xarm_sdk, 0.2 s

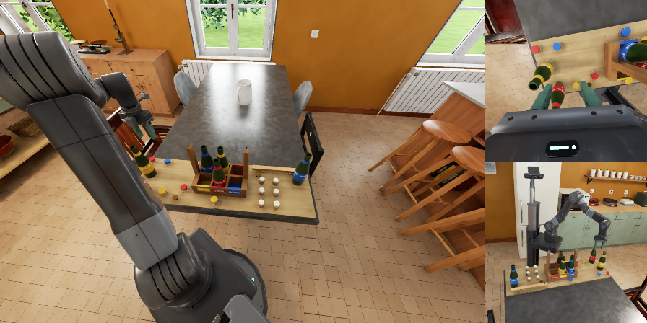R 592 -211 295, 0 0 -100, -86 -51 0, 56. Base. Head -49 48. Camera -116 -60 764, 44 -50 -74, -75 -66 0
arm.set_servo_cartesian([592.4, -210.9, 295.4, 179.9, 0.2, -59.2])
arm.set_gripper_position(433)
base.move(0.0, 0.0, 0.0)
head.move(-48.9, 48.0)

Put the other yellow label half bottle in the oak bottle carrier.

arm.set_servo_cartesian([627.2, -176.7, 282.3, 180.3, 0.4, -56.7])
base.move(-0.1, -0.1, 0.0)
head.move(-48.7, 48.0)
